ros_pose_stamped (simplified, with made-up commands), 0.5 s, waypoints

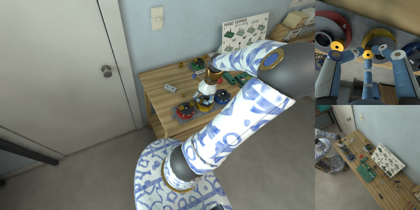R 334 -277 80, 0 -2 -100, -20 -98 1, 20, tips 0 -17 145, 17 8 146, -14 10 146. Base. Head -22 55. Camera 7 123 676, 53 -21 -82, -37 -93 0
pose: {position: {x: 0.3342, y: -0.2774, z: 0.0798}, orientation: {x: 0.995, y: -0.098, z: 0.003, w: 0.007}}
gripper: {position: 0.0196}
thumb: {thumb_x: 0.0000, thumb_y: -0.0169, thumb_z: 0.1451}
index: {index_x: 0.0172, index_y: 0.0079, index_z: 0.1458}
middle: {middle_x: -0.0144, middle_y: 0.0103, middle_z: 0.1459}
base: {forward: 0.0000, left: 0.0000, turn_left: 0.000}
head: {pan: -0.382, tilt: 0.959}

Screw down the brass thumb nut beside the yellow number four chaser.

pose: {position: {x: 0.3353, y: -0.2764, z: 0.0805}, orientation: {x: 0.798, y: -0.603, z: 0.006, w: 0.005}}
gripper: {position: 0.0049}
thumb: {thumb_x: 0.0000, thumb_y: -0.0095, thumb_z: 0.1420}
index: {index_x: 0.0011, index_y: 0.0036, index_z: 0.1386}
middle: {middle_x: -0.0033, middle_y: 0.0015, middle_z: 0.1398}
base: {forward: -0.0002, left: 0.0000, turn_left: 0.000}
